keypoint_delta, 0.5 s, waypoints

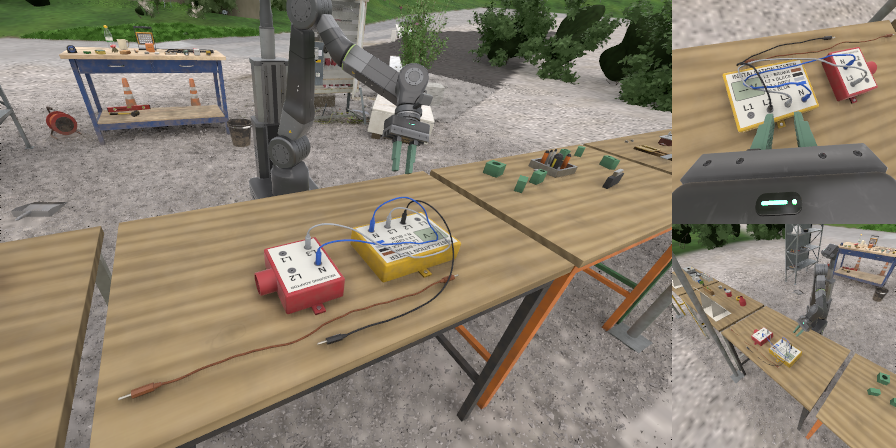R 189 313 736, -7 79 -60, -95 -23 -19, 28. Base. Camera 506, 3 56 83, 100 -6 0

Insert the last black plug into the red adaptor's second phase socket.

R468484368439514525471481492 B500500500
